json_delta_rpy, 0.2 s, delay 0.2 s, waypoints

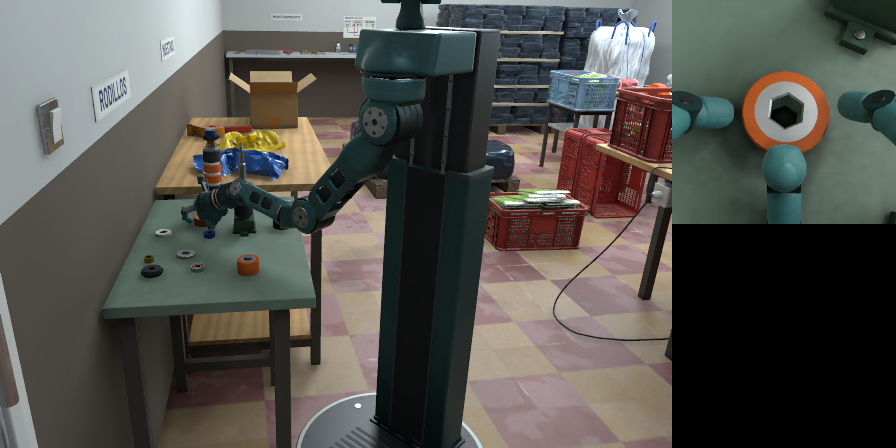R 106 -676 7, -22 -66 -72, -78 56 -28, 62, tips 0 -46 145, 43 25 152, 19 -11 99. Base. Camera 1015 725 636, -68 -64 -36, -69 73 2

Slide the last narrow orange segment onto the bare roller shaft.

{"arm": {"position": {"x": -0.3, "y": 0.2, "z": -2.5}, "rotation": {"roll": -0.1, "pitch": 0.0, "yaw": 0.2}, "thumb": {"thumb_x": 0.0, "thumb_y": -0.4, "thumb_z": 0.3}, "index": {"index_x": 0.1, "index_y": -0.4, "index_z": -0.3}, "middle": {"middle_x": -0.5, "middle_y": 0.7, "middle_z": 0.5}}}
